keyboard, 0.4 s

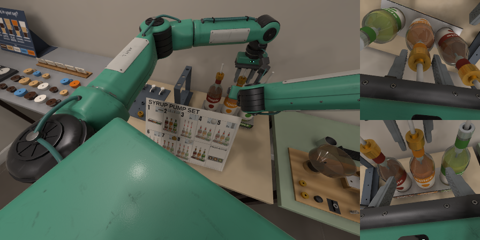R 266 393 426, 26 60 76, 95 1 -32, 90. L 295 393 513, 1 100 -1, -98 1 19, 45. Base. Head 35 54. Camera 683, 0 82 58, 100 0 0

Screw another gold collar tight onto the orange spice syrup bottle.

L> s1 k1 q50 j1
